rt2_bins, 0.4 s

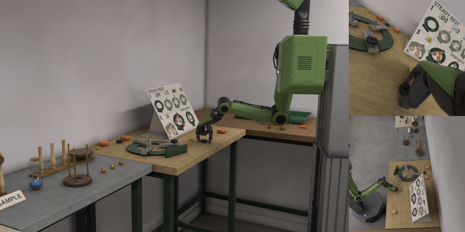R 453 -313 16, 0 0 -100, 85 -52 0, 31, tips 15 15 124, 15 78 125, 6 43 74, -10 40 66. Base. Camera 377 1797 537, 11 -98 -18, -99 -11 1

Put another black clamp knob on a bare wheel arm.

0 128 128 128 128 128 128 206 128 130 128 128 124 128 128 128 128 128 128 128 128 128 128
